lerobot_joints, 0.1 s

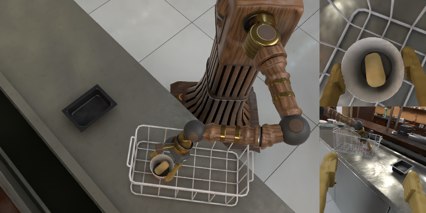R joints 141 57 29 129 42 -39 54, 359 -89 288, 2 100 -7, 100 -3 -8, 100. L joints 93 107 74 115 58 55 52, 359 606 59, 46 30 -84, 55 -84 0, 84. Torso joints 421. Camera 408 997 1291, -3 -45 -89, -100 -2 4
{"right_j1.pos": 140.7, "right_j2.pos": 57.1, "right_j3.pos": 28.9, "right_j4.pos": 129.3, "right_j5.pos": 41.6, "right_j6.pos": -39.2, "right_j7.pos": 53.9, "right_grip.pos": 100, "left_j1.pos": 93.2, "left_j2.pos": 107.4, "left_j3.pos": 74.5, "left_j4.pos": 114.7, "left_j5.pos": 57.5, "left_j6.pos": 54.9, "left_j7.pos": 52.0, "left_grip.pos": 84, "t1.pos": 421.3}

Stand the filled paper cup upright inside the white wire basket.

{"right_j1.pos": 140.7, "right_j2.pos": 57.1, "right_j3.pos": 28.9, "right_j4.pos": 129.3, "right_j5.pos": 41.6, "right_j6.pos": -39.2, "right_j7.pos": 53.9, "right_grip.pos": 100, "left_j1.pos": 93.3, "left_j2.pos": 107.4, "left_j3.pos": 74.5, "left_j4.pos": 114.8, "left_j5.pos": 57.5, "left_j6.pos": 55.1, "left_j7.pos": 52.1, "left_grip.pos": 100, "t1.pos": 421.3}
